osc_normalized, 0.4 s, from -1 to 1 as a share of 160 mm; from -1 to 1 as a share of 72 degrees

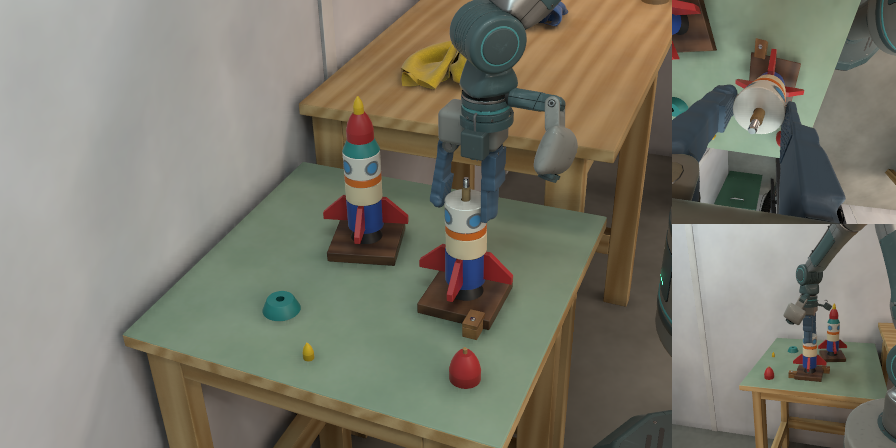R 405 291 166, 0 0 -100, -99 17 0, 56. Base. Camera 151 1320 823, 36 -77 -54, -92 -38 -7

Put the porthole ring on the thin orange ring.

[-0.001, 0.001, -0.023, 0.004, 0.003, 0.000, -0.57, 0.000, 0.000, 0.000]
